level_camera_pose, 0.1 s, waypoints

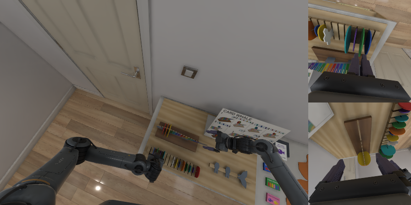R 344 818 86, -57 79 23, -36 0 -93, 94. L 16 876 -8, 11 94 33, -93 -2 36, 11. Base. Camera 1041, 0 92 39, 100 0 0
R586704272443579523464500407094 L504719248511594533407498536011 B500500500

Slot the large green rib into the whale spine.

R586704272443579522464500407094 L502721244511594532407499536011
